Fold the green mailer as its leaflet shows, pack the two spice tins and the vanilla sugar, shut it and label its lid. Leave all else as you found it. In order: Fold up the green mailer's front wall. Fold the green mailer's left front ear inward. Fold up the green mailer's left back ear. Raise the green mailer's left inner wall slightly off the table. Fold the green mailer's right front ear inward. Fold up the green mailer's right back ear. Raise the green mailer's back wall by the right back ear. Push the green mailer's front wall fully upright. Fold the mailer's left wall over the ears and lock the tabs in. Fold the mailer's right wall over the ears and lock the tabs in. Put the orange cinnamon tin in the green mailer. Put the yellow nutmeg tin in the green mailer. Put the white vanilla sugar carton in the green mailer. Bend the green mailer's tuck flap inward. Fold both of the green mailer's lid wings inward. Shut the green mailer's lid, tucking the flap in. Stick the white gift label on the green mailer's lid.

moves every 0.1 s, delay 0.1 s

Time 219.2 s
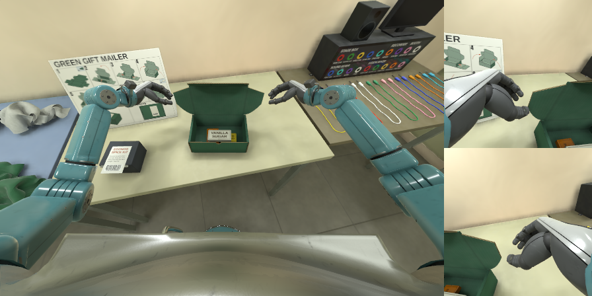C557 R551599374425564516520499598025t515527624i521567626m504567625e606579274 L447598372574564518522501402025t515473624i521434625m504433625e407591271 E500557

hold
hold
R490500498t500501500i500498500m500499500 L508500500t500499500i500501500
R481500496501501500500t501506499i500495499m500498499 L516500501501501500500t500493499i500504499m500502500
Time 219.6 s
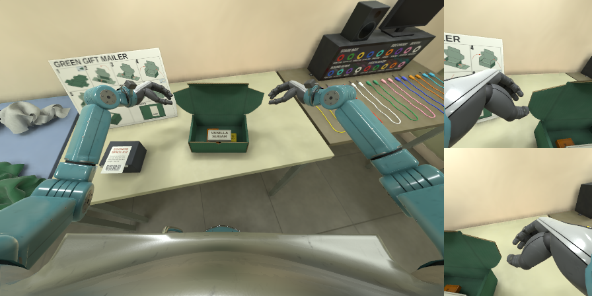C557 R551599373425564516520499598025t515527624i521567626m504567625e606579274 L447598372574564518522501402025t515473624i521434625m504433625e407591271 E500557

R476500496t500501500i500499500m500499500 L517500501t500496500i500504500m500504500
R478500497501502500500t500506499i500496499m500497500 L514500500501501500500t500494498i500504499m500502499
R482500498t500499500i500499500m500499500 L512500500t500501500i500500501m500501500
R485500499t500502500i500496500m500495500 L511500500t500498500i500504500m500504500
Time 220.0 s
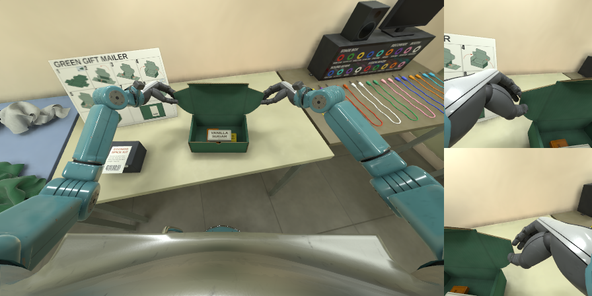C557 R542599372425564518522498598017t515531624i521563625m504564625e603582274 L454599372575564517521503402015t515467623i521438625m504436625e410592272 E500557

R488500500t500501501 L510499500t500500501
R488500500t500502501i500497500m500496500 L509500500t500498501m500504500
R493500500t500503500i500498500m500497500 Lt500499500m499500500
R497500500t500504499i500497500 L502500500t500492497i500505498m500502499
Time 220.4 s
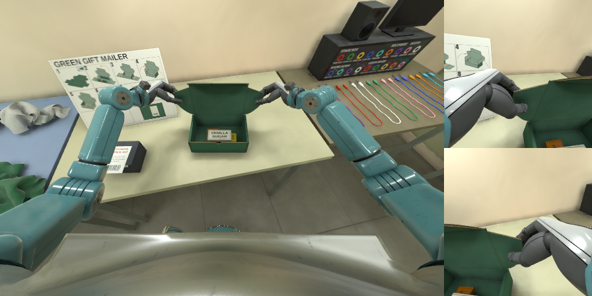C557 R537599372425564518522498598012t515532624i521559625m504560625e600584275 L458598372575564517521503402011t515467624i521441625m504440625e412592272 E500557

Rt501510497i500493498m500497499 Lt500498500i500501500m500500501
Rt500503500i500496500m500496500 Lt500493498i500504499m500502499
Ri500497501m500496500 Lt501486495i499508497m500505498
Rt499494502i500503501m500498501 Lt503476489i499515493m500509496
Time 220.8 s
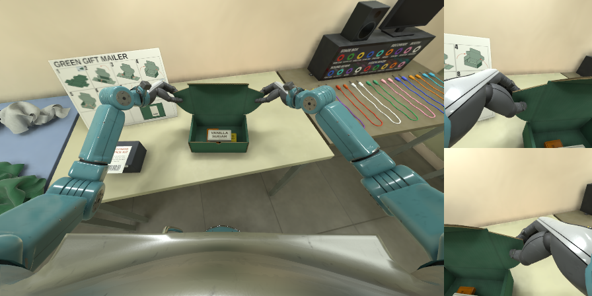C557 R537599372425564518522498598003t516538623i521555625m504557625e600584275 L458598372575564517521503402003t515461623i521445624m504441624e412592272 E500557

Rt500507498i500496498m500498499 Lt503478490i499514494
Rt502519492i499489494m501495496
Rt503527488i499484492m501492495 Li499515494m501507497
Rt503523489 Li499516493m501508497
